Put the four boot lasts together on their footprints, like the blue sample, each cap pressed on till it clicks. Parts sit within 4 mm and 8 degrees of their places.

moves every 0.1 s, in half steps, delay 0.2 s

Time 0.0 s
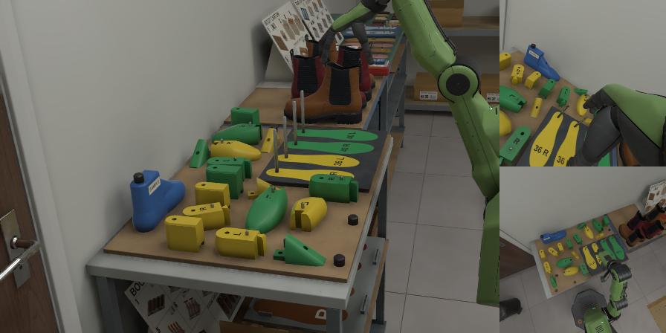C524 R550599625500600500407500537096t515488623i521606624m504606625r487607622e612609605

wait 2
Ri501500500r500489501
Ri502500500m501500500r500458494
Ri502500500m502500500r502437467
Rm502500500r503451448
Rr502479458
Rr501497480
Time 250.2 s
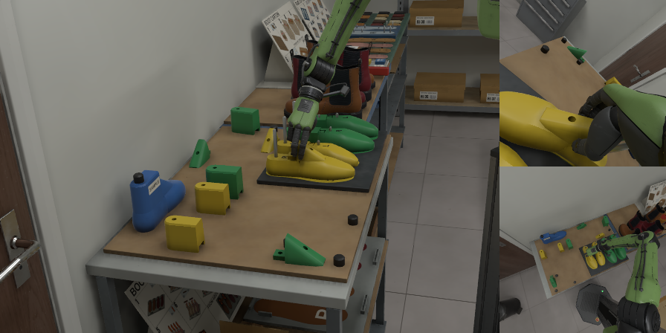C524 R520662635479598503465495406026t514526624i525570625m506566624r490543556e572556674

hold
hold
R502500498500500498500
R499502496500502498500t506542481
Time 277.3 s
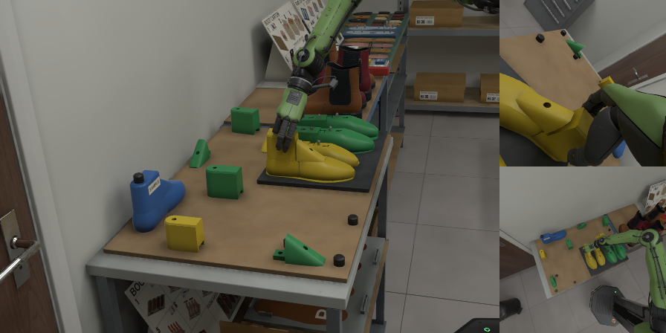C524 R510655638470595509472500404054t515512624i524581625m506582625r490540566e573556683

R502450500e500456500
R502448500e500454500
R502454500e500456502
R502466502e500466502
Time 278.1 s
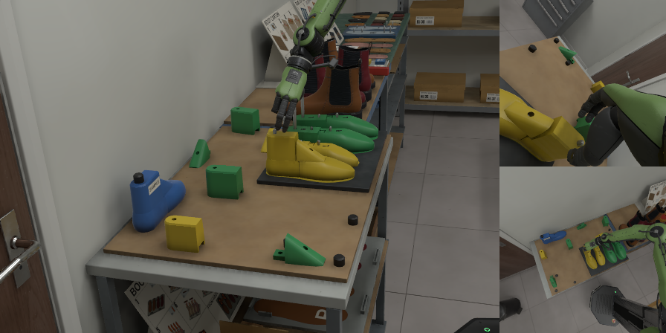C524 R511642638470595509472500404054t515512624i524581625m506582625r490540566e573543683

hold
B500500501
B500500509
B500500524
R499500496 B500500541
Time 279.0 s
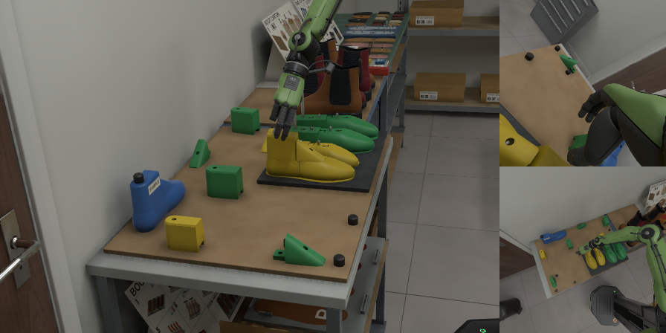C524 R508642616469595505484500401054t515512624i524581625m506581625r490540566e563543666

B500500572
B500500567
B500500559
B500500547
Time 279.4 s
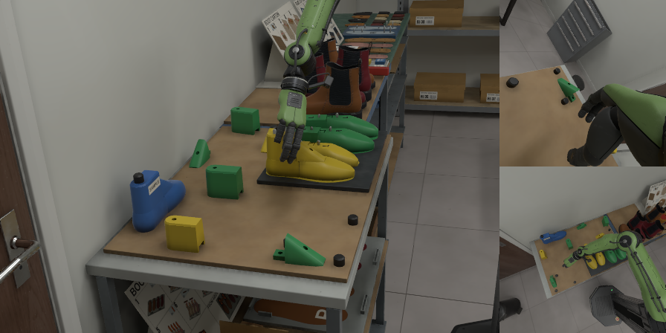C524 R510642580469595498505500400054t515512624i524581625m506581625r490540566e553543640

R500500502 B500500532
B500500516
R499500504
hold
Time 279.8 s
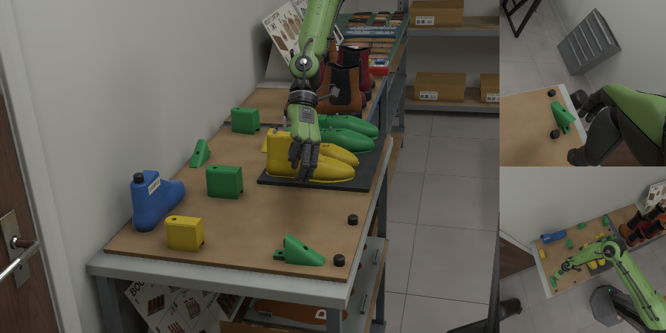C524 R515642559469595495518500402054t515512624i524581625m506581625r490541566e550543627

hold
R500500500
hold
hold
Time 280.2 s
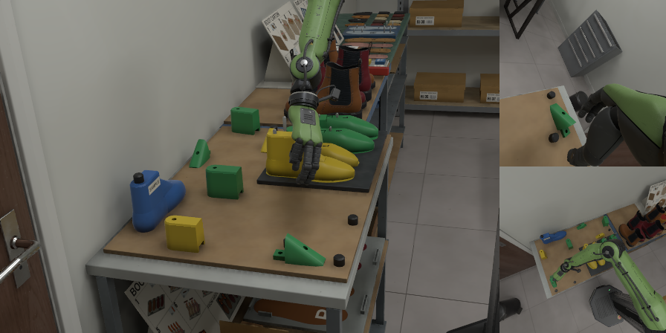C524 R515642559469595494518500402054t515512624i524581625m506581625r490541566e551543627

R518514509501502494500t500505500i500495500m500495500
R538528517502504487500
R553538522501506484500t500505500i500495500m500495500
R562540525502508481500t500504500i500495500m500495500
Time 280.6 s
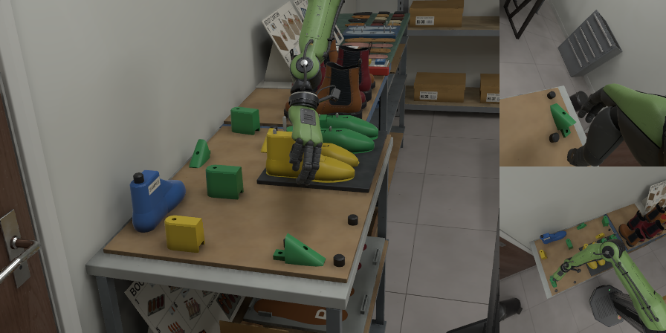C524 R517644560472596495517500401049t515515624i524578625m506579625r490541566e551544628

R568540525502510479500t500504500m500495500
R570538525502510479500m500497500
R568534525502508479500t500508499i499496499m500496499r500500499
R566530526504508479500t499502500i500499500m500500499r500499500
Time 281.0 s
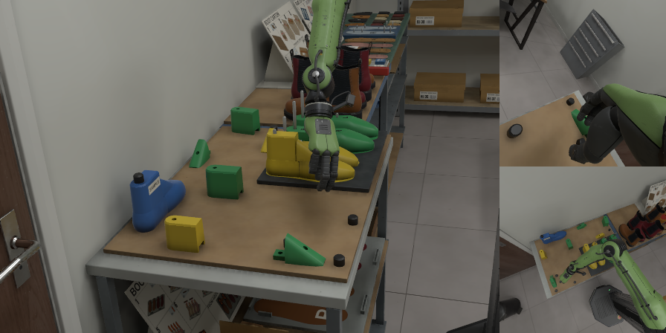C524 R531652565485599498511499401038t516520624i524573625m506573625r490541566e552549633

R555522520503508483500t500506499i500496499m500497499r500500499
R537514513502506489500t500498501i500501501m500501501r500500501
R518506507501502494500m500501501
R507502503
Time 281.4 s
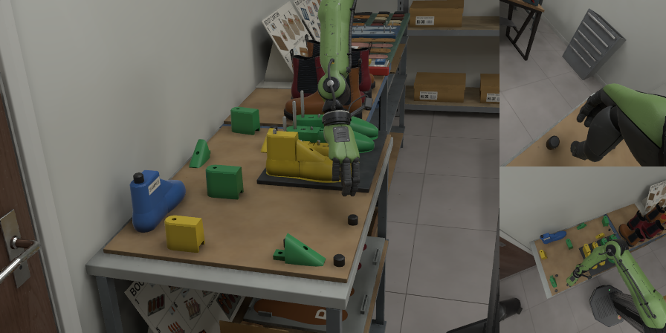C524 R544658570498600500505500400030t515525624i524569625m506570624r490540565e553551636

Ri500501500
hold
hold
R500508500e500510500
R500524500e500526502
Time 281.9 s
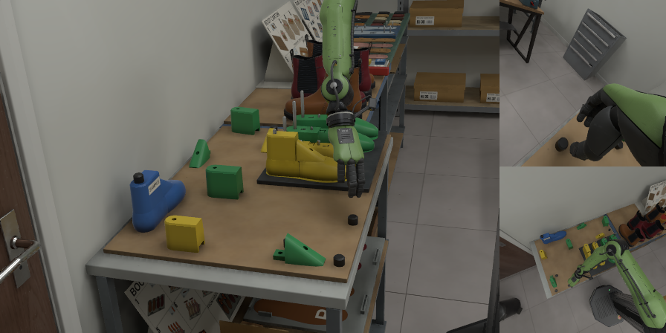C524 R545659571500600500504500400035t515522625i524572626m506572625r490540566e553552636

R500542500e501540504
R500554498e501550506
R500558498e501552506
R499556496e501550504
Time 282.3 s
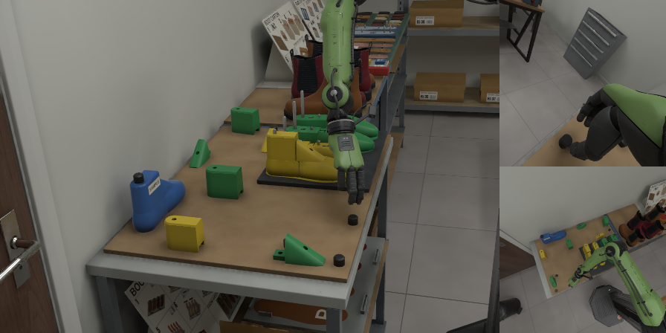C524 R545666571500600500504500400035t515522625i524572626m506572625r490540566e553559636

R499552494e500546502
R499546494e499544496
R499532494e497532494
hold
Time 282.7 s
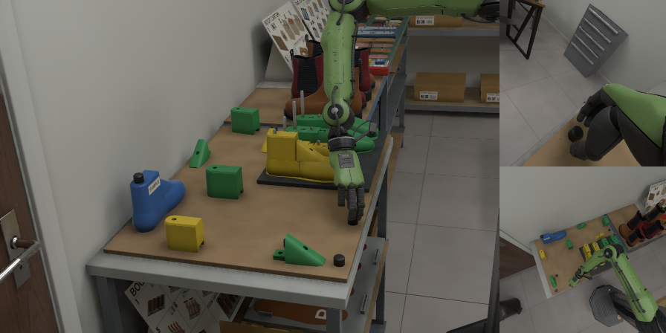C524 R545676571500600500504500400035t515522625i524572626m506572625r490540566e553569636

hold
hold
hold
hold
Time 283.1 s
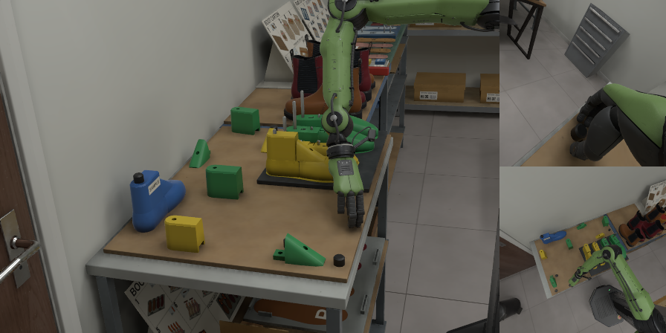C524 R545678571500600500505500400035t515522625i524572626m506572625r490540566e553571636

Rt500507500i500492500m500493500
Ri500488500m500489500
Rt500506500i500493500m500494500
Rt500506500i500495500m500495500
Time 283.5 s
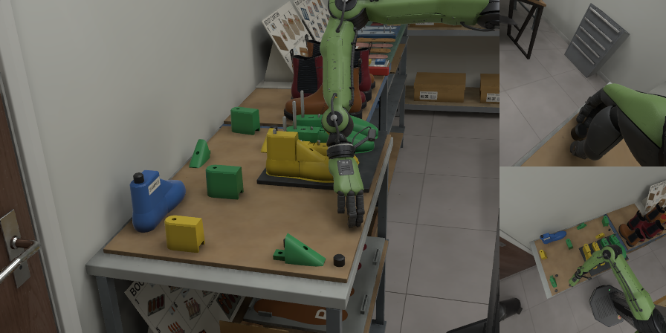C524 R545678571500600500505500400023t515527625i524565626m506565626r490540566e553571636

Rt500502499i500497499m500499499
Rt500504499i499495499m500497499r500500498
Rm500498499r500500497
Rt501506499m500497500r500500497
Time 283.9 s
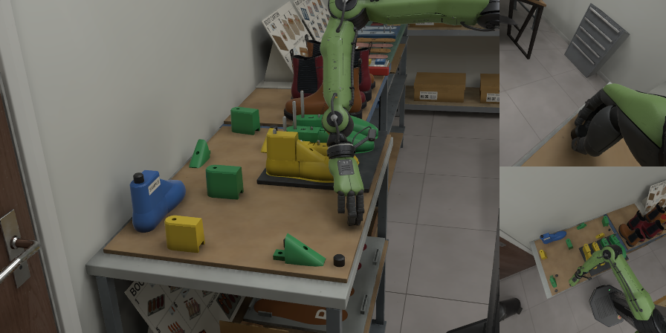C524 R545678571500600500505500400018t515529625i524562626m506562625r490540566e553571636

Ri500496499r500500497
Rt501507498r500500497
Rm500498499
R500498500r500501498
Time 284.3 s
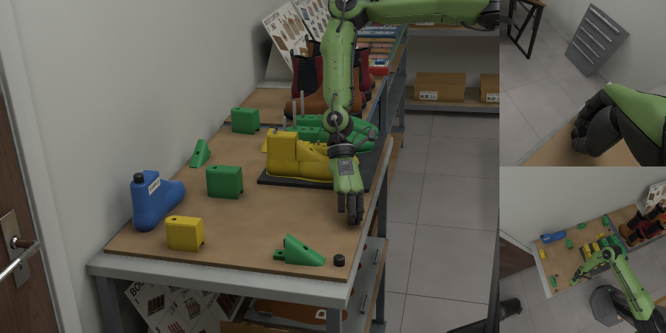C524 R545678571500600500504500400017t515529625i524561626m506561626r490540562e553571636

R500490500i499495499e500492500
R502478500m500497499r500501499e500480502
R502466500r500501499e500466502
R502454500i499495498e500458498
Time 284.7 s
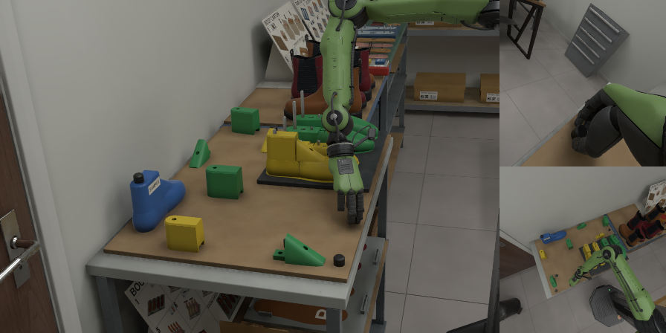C524 R545676571500600500504500400017t515529624i524561626m506561626r490541560e553569636

R500444500e499452496
R500442502t501507499r500500499e499450496
R501442504e500452498
R503446504t501508498e500454500
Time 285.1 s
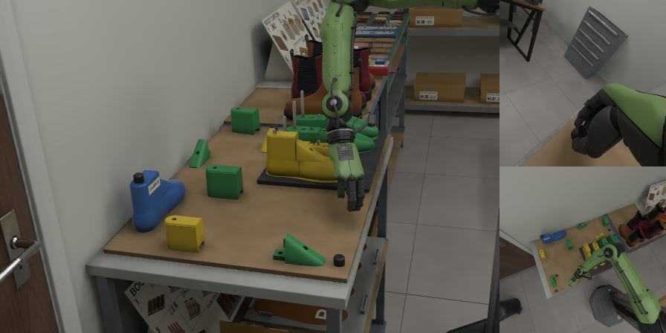C524 R545666570501600500505500400017t515529624i524561626m506561625r490542559e553559635

R503446506e500454500
R503446506e500456500
R503446506e500454500
R503444504e500454500
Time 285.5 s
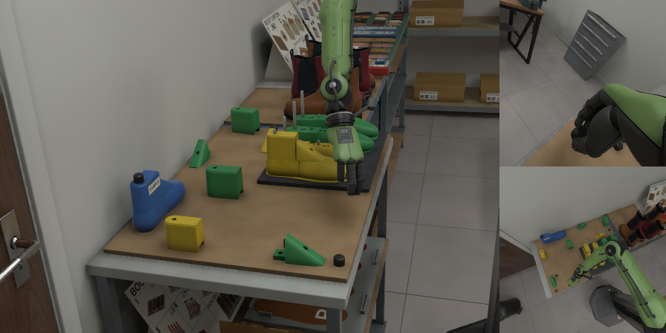C524 R545655570501600500505500400016t515529624i524561626m506561625r490542558e552549635

R503446504e500454500
R501446506e500456500
R501446506e500456500
R503448506e500456502
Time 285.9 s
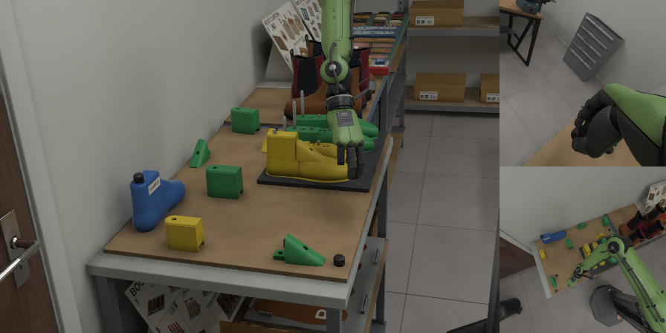C524 R545646570501600500505500400016t515529624i524561626m506561625r490542558e552539635

R503454504e501458504
R503466504e501468506
hold
hold
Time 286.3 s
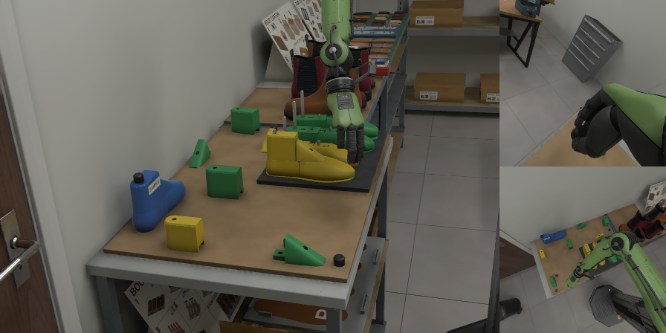C524 R545637571500600500505500400016t515529624i524561626m506561625r490542558e553530636

hold
hold
hold
R476502513500504500500
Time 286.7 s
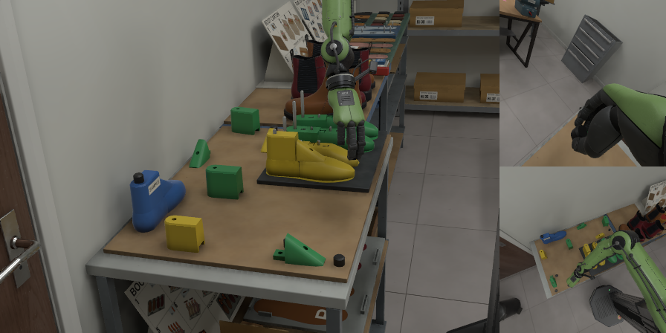C524 R545637571500600500505500400016t515529624i524561626m506561625r490542558e553530636

R451506530498508500500
R432510546498510500500
R425510555498510500500
R423508564500512500500
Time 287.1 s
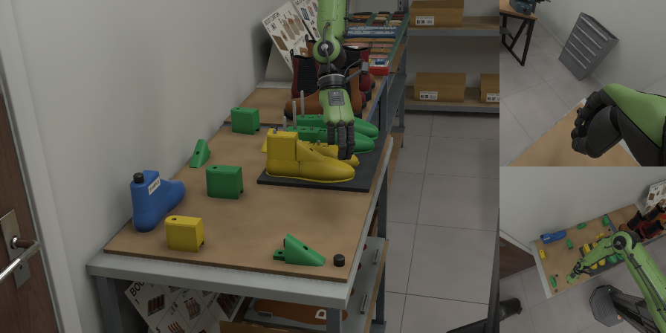C524 R537638576500600499500499400016t515529624i524561626m506561625r490542558e554532639

R427506567500512500500
R435504572500512500500
R440502577500512500500
R445500582500512500500
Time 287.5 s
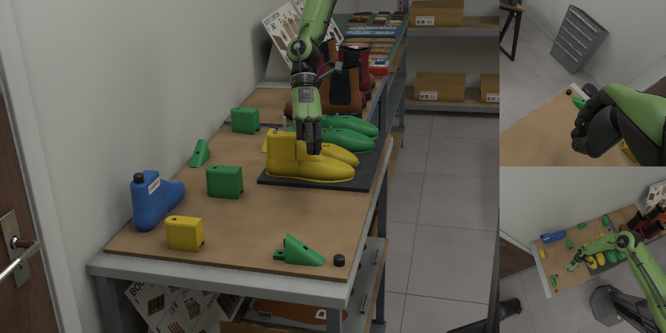C524 R521639590500600499491499400016t515529624i524561626m506561625r490542558e556535643

R449498585500512500500
R454496588500512500500
R460494589500512500500
R467492592500512500500
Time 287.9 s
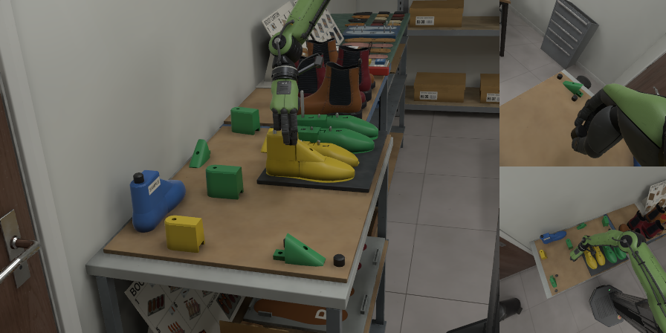C524 R510639608500600498483498402016t515529624i524561626m506561625r490542558e559539648

R473490593500512500500t502508498m500497498r500500499
R480488596502510500500
R485486592502510500500
R492488573502508500500
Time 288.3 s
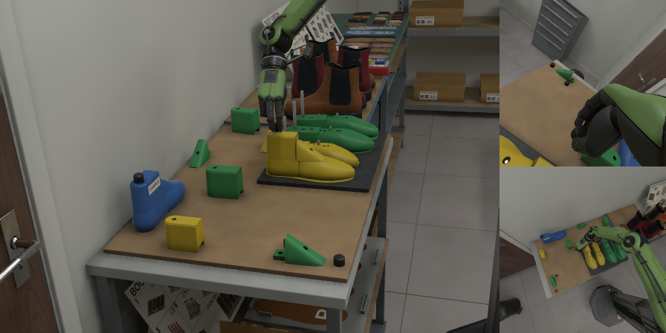C524 R504637628500600498475498403016t516529624i524561626m507561625r490542558e562543652

R497492547500506500500
R498496523
R499498506
hold
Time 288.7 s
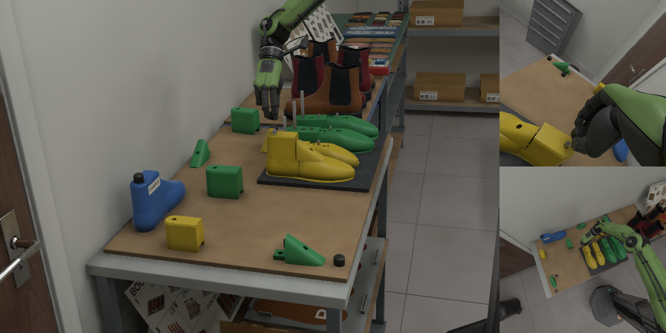C524 R503635639500600498470498405016t516529624i524561626m507561625r490542557e564545654

hold
hold
R500492500499500496500
R500486502499500494500
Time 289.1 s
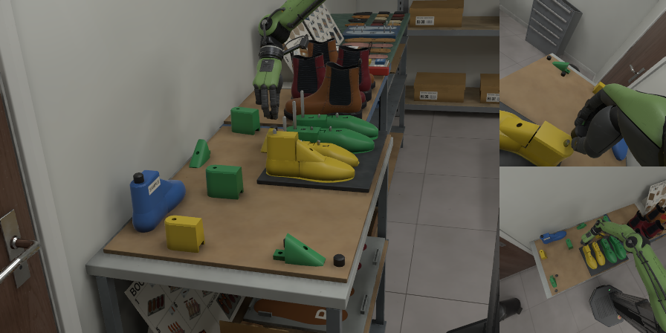C524 R503635639500600498470498405016t516529624i524561626m507561625r490542557e564545654

R500488502
hold
hold
hold
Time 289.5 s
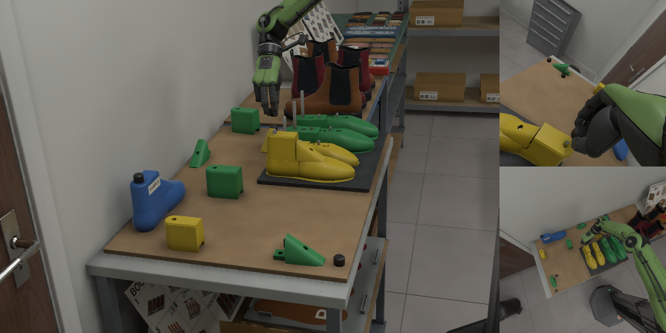C524 R503633640503600498470499405016t516529624i524561626m507561625r490542557e564545654

R500504500
R500518500e500520500
R500536498e500536500
R500548500e502546502
R500548500t500507498i499494498m500498499e500550502
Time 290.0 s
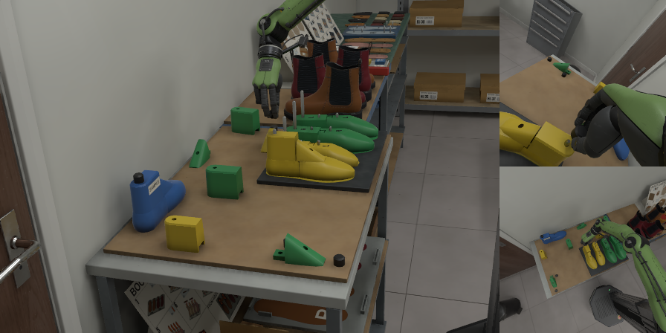C524 R503637639503600498470499405016t516529624i524561626m507561625r490542557e564548654

R500542500e500544500
R500526500e500530500
R500510500
hold
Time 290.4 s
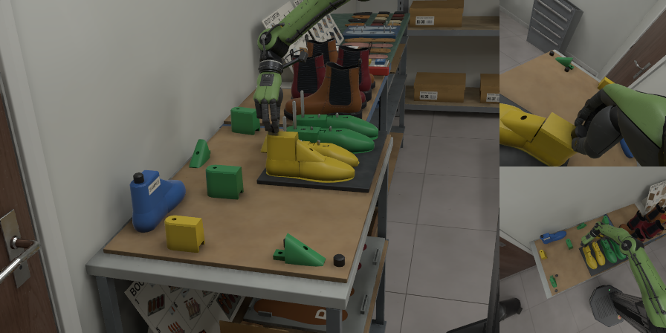C524 R503646640503600497470498405016t516529624i524560625m507561625r490542557e564557654

hold
hold
Rt501507499i499496499m500498500
Rt500503500i499498500m500499500
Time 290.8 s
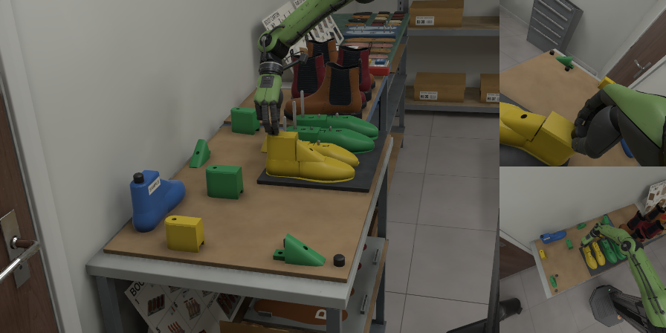C524 R503646640503600498470499405016t515529624i524560625m507561625r490542557e564557654

Rt500499500i500501500m500501500
Rt500498500i500502500m500502500
Rt500497500i500503500m500503500
Rt500496500i500504500m500504500
Ri500506500m500506500r500499503
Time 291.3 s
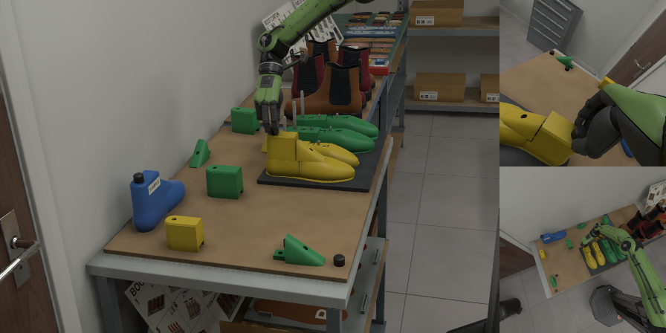C524 R503646640503600498470499405021t515527625i524563626m507563625r490542557e564557654

Rt500499500r500499505
Rr500499506
Rr500499505
hold
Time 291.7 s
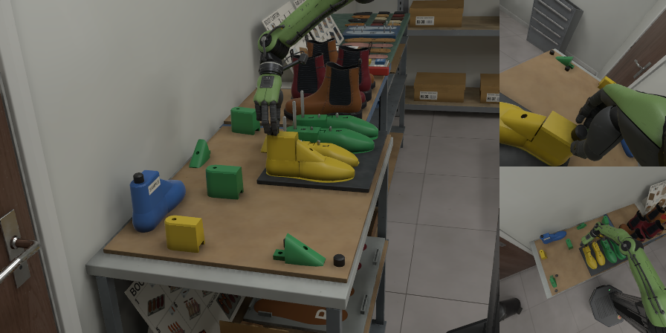C524 R503646640503600498470499405029t515524625i524569626m507569625r490541562e564557654

Rr500500502
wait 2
R500496498
R500486500e500490500
R500474500e500476500
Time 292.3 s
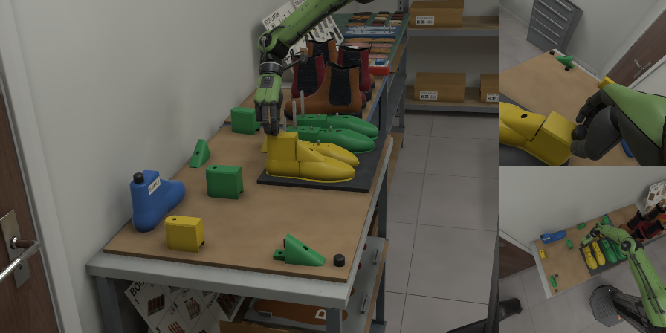C524 R503646640503600497470498405029t515524625i524569626m507569625r490540566e563557654

R502470500e502470502
R504478499e502478502
hold
hold
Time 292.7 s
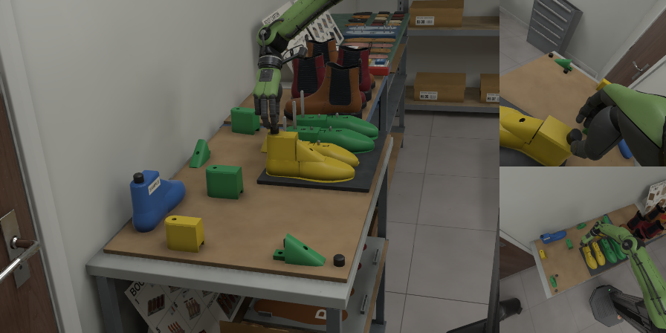C524 R503640640503600498470498405029t515524625i524569626m507569625r490540566e564552654

hold
hold
hold
Rt500509500i499490500m500492501
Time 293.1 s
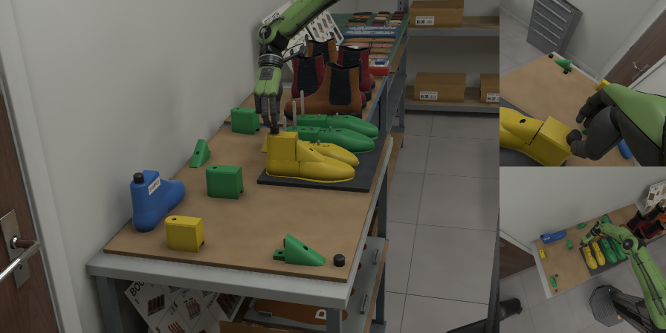C524 R503641640503600497470498405029t515524625i524569626m507569625r490540566e564552654

Rt500506499i499496499m500498500
Rt501520495i498489497m499491497r500500498
Rt500504500i500494500m500494500r500500501
Ri501498501m500497501r500500501
